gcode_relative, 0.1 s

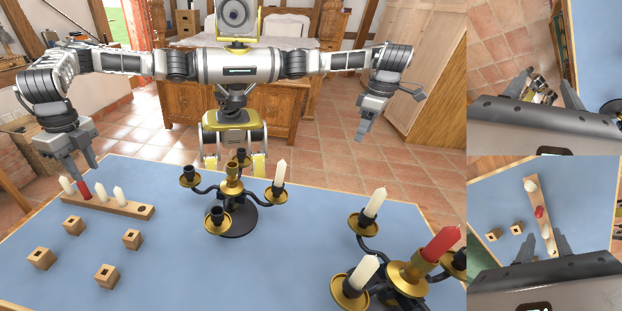R 432 -430 138, 0 0 -100, -92 40 0, 38. L 370 340 166, 0 0 -100, 66 -75 0, 67. Base. Camera 889 -120 488, -80 10 -59, 12 99 1

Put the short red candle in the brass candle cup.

T1 G91 G1 X-2.1 Y-8.3 Z-2.5
